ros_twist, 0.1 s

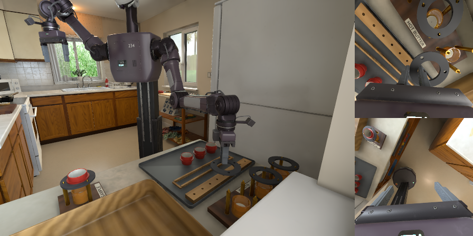R 374 -238 514, 0 0 -100, 0 -100 0, 110. L 441 562 130, 0 0 -100, 98 20 0, 23. Base. Camera 1059 557 452, -93 -27 -26, -27 96 -1

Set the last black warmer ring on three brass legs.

right_twist: {linear: {x: 0.000, y: 0.000, z: 0.000}, angular: {x: 0.00, y: 0.00, z: 0.00}}
right_gripper: {position: 0.110}
left_twist: {linear: {x: 0.094, y: 0.026, z: 0.035}, angular: {x: -0.01, y: -0.01, z: 0.72}}
left_gripper: {position: 0.013}
cmd_vel: {linear: {x: 0.000, y: 0.000}, angular: {z: 0.00}}
